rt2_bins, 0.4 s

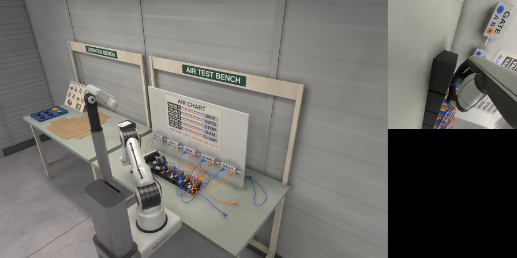R 504 346 908, 32 -88 -35, 95 32 7, 0, tips 23 52 154, 27 79 156, 9 64 89, -15 62 79, -32 60 72. Base. Camera -580 -872 2063, 67 58 -46, 65 -76 -2

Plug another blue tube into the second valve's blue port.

0 127 127 125 130 128 128 254 128 128 128 128 128 128 128 128 128 128 128 128 128 128 128 128 128 128
